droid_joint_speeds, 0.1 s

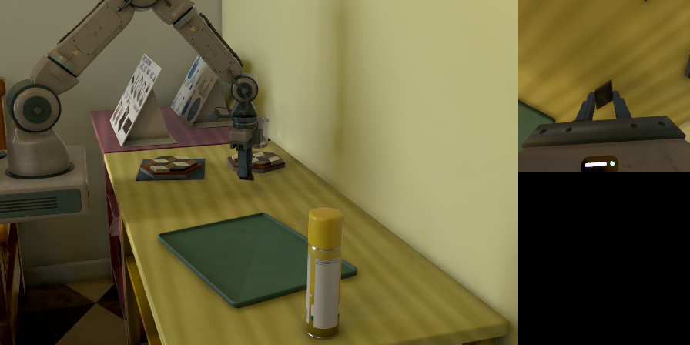R joints -11 41 -14 102 15 39 20, 583 1 69, 1 0 -100, 52 85 1, 32. Torso joints 523. Base. Camera 182 -1650 592, 24 92 -30, 97 -26 0

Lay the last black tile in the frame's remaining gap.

[-0.40, 0.12, -0.01, -0.25, 0.00, 0.13, 0.44, 1.00, 0.000, 0.000, 0.000, 0.00]
